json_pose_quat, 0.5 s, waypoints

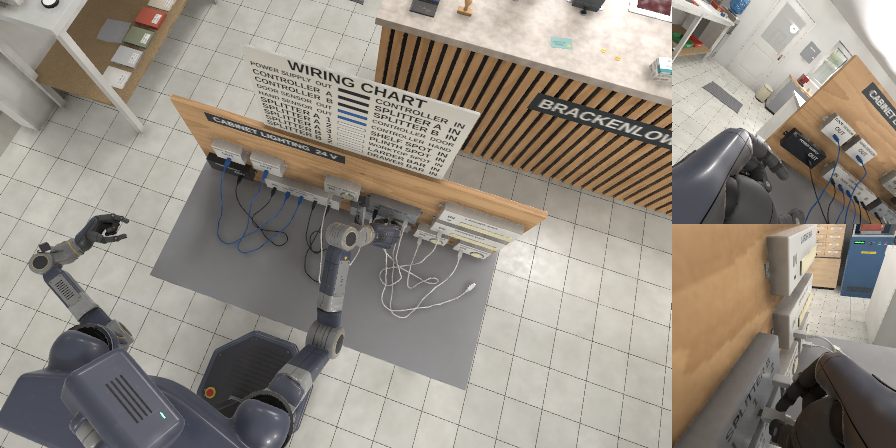R 689 -335 186, 60 1 -80, 1 -100 -1, 1, tips 15 37 123, 16 59 125, 6 45 63, -10 43 56, -22 42 50. L 397 441 181, 34 -93 -15, -94 -35 0, 19, tips 15 -23 124, 15 -71 125, 6 -43 74, -10 -40 66, -21 -39 60. Base. Camera 249 -307 1402, 30 10 -95, 33 -94 0
{"right": {"position": [0.689, -0.335, 0.186], "rotation": [0.004, -0.948, -0.002, -0.318], "gripper": 0.001, "thumb": [0.015, 0.037, 0.123], "index": [0.016, 0.059, 0.125], "middle": [0.006, 0.045, 0.063], "ring": [-0.010, 0.043, 0.056], "little": [-0.022, 0.042, 0.050]}, "left": {"position": [0.397, 0.441, 0.181], "rotation": [0.373, 0.620, -0.433, 0.537], "gripper": 0.019, "thumb": [0.015, -0.023, 0.124], "index": [0.015, -0.071, 0.125], "middle": [0.006, -0.043, 0.074], "ring": [-0.010, -0.040, 0.066], "little": [-0.021, -0.039, 0.060]}, "base": [0.000, 0.000, 0.000]}

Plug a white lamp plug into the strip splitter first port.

{"right": {"position": [0.692, -0.333, 0.185], "rotation": [0.004, -0.948, -0.002, -0.319], "gripper": 0.000, "thumb": [0.018, 0.059, 0.114], "index": [0.021, 0.034, 0.114], "middle": [0.006, 0.046, 0.063], "ring": [-0.011, 0.042, 0.056]}, "left": {"position": [0.398, 0.441, 0.181], "middle": [0.006, -0.043, 0.073], "little": [-0.022, -0.039, 0.060]}}
